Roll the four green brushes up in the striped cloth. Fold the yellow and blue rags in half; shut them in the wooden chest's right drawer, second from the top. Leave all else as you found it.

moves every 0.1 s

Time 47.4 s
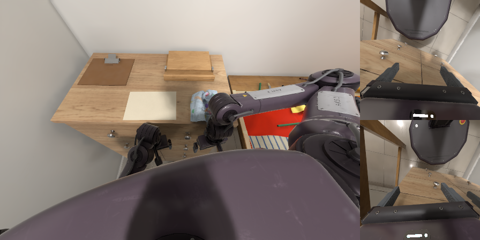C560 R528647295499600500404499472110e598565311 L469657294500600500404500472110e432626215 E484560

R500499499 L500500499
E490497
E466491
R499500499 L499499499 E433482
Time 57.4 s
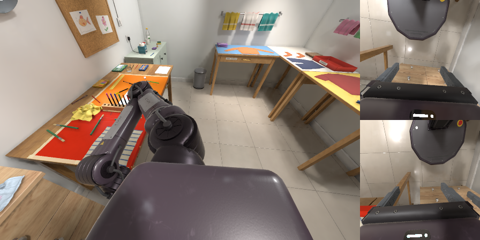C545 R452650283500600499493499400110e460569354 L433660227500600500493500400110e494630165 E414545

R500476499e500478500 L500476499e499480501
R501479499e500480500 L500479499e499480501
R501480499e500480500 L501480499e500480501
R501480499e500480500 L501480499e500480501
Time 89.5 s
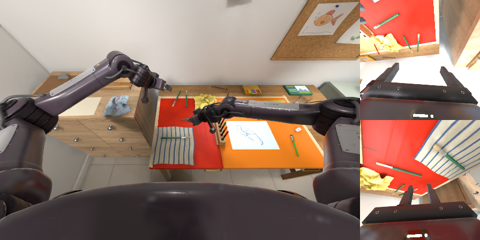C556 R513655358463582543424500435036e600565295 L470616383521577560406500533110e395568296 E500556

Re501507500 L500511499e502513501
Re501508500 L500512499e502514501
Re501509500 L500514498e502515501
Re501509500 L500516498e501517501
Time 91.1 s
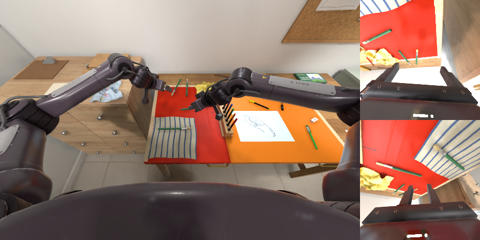C556 R513625358463582543424500435036e604552293 L470618384521577560406500533110e395569296 E500556

Re499510501 L500517498e501518501
Re499511501 L500517498e501519501
Re499512500 L500517499e502519501
Re499511500 L500516499e502518501
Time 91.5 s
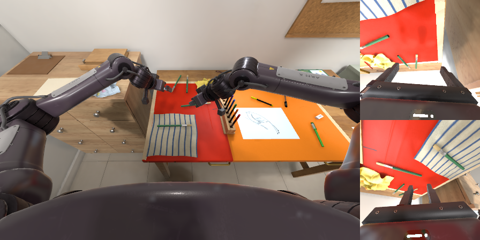C556 R513617358463582543424500435036e605549293 L470618384521577560406500533110e395569296 E500556

R500500499e499510501 L500514499e501517502
Re499511501 L500512499e501517502
Re499510501 L500510499e502514502
Re499507501 L500508499e502510501
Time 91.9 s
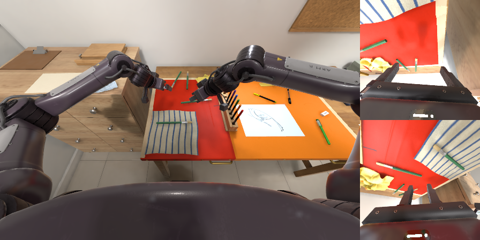C556 R513610358463582543424500435036e605546293 L470616384521577561406500533110e395569296 E500556

R500500499e498505501 L500507499e501508501
Re498504501 L500506499e501507501
L500504499
hold
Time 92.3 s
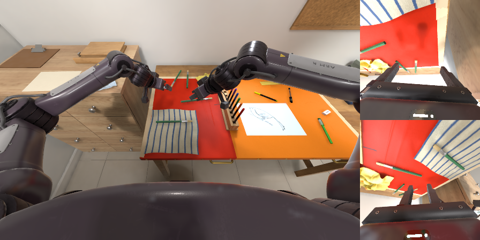C556 R513608358463582543424500435036e605545293 L470616384521577561406500533110e395569296 E500556

hold
hold
L502501503500500500460
L505502509500500500460
L508503515500500500460
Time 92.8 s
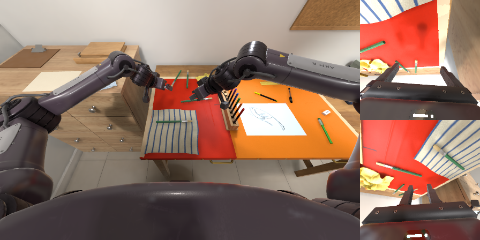C556 R513608358463582543424500435036e605545293 L471617386521577560406500533110e397569298 E500556

L509504520
L512505525
L515506529501500500460
L516506531501501500460
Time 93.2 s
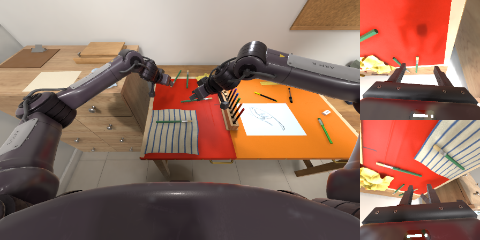C556 R513608358463582543424500435036e605545293 L476620397521577560406500533067e407570303 E500556

L515506531501501500469
L514506531
L515507531
L513507528
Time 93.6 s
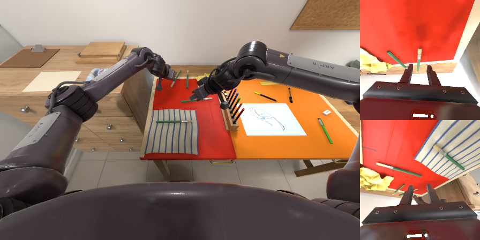C556 R513608358463582543424500435036e605545293 L483623412522577560406500534036e422569309 E500556

L511508523
L508510518
L506511514
L504512509
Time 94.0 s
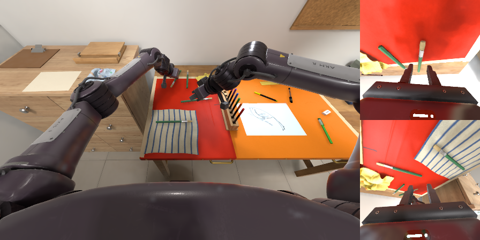C556 R513608358463582543424500435036e604545292 L487628421522577560406500534036e437567312 E500556

L502512504
L500512501
L499510500
L499507499
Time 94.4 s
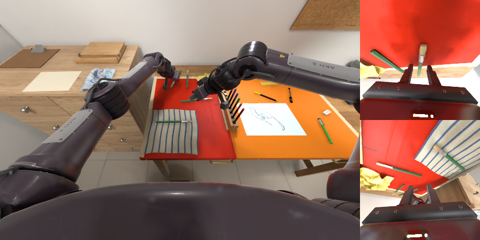C556 R513608358463582543424500435036e604545292 L488634424522577561406500534036e445568312 E500556

L500504498
L499501498
hold
hold
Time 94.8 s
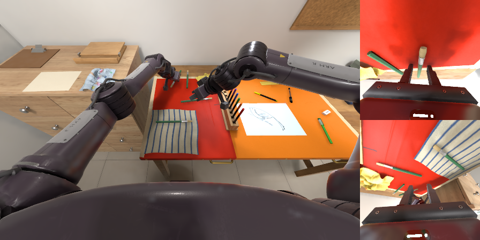C556 R513608358463582543424500435036e604545293 L488635424522576561406500534036e449568311 E500556

hold
hold
L499499496500500500497
L499499496500500500497
hold
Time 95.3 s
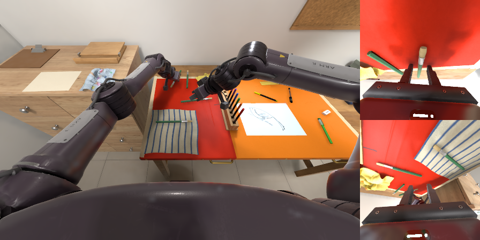C556 R513608358463582543424500435036e604545293 L488635424522577561406500534036e449568311 E500556

L499498496500500500497
L499498496500500500497
hold
L498499496500500500497
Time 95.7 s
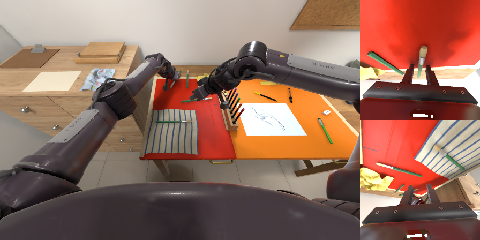C556 R513608358463582543424500435036e604545292 L488635424522577560406500534030e450567311 E500556

hold
L498498496501500500497
hold
L498499496500500500497
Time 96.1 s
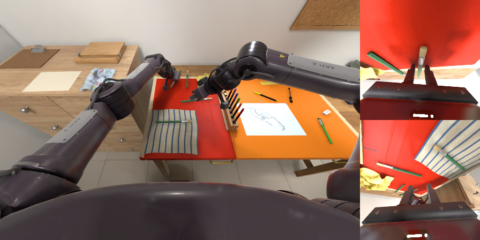C556 R513608358463582543424500435036e604545292 L488635424522576561406500534024e448568311 E500556

hold
L499499496500500500497
hold
L498499496500500500497
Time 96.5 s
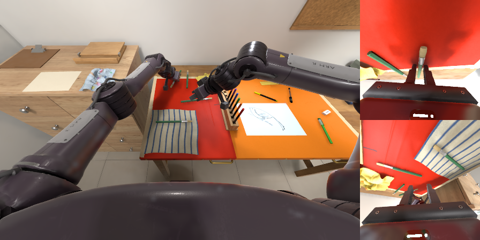C556 R513608358463582543424500435036e604545293 L488635424522577560406500534018e450568311 E500556

hold
L498499496500500500497
hold
L498498496500500500497
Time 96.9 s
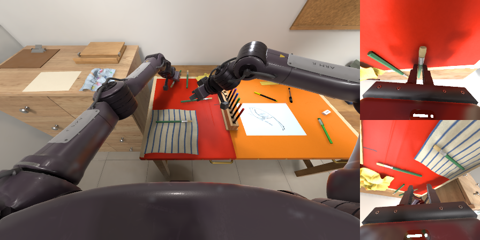C556 R513608358463582543424500435036e604545293 L488635424522577560406500534013e450567311 E500556

hold
L499498496501500500497
hold
L498499496
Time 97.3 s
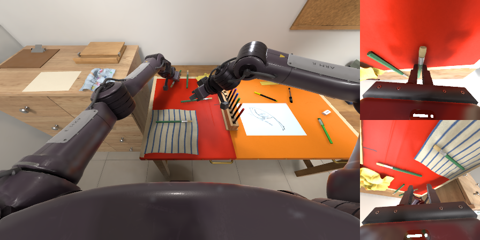C556 R513608358463582543424500435036e604545292 L488635424521577561406499534011e448568311 E500556

hold
hold
hold
L498496494
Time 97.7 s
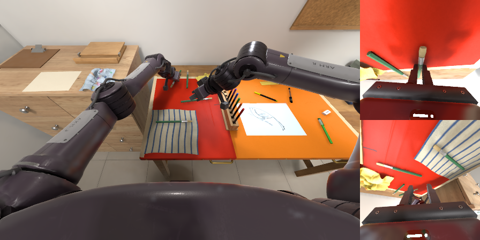C556 R513608358463582543424500435036e604545293 L488635424522576561406499534011e449568311 E500556

L497492491
L494489488500500499500
L494486485
L494485480499503499500e469497499
